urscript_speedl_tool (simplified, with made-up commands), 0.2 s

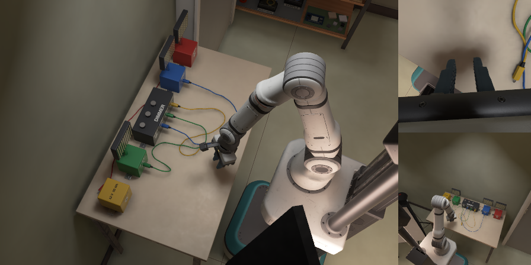R 116 1339 596, -15 99 -6, -34 0 94, 25. Base. Camera 1416, 3 88 47, 100 -3 0

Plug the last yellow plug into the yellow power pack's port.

speedl(in_tool([-0.003, 0.025, -0.006, -0.12, 0.00, 0.75]), a=5)
rq_move(196)
set_base([0.000, 0.000, 0.00])
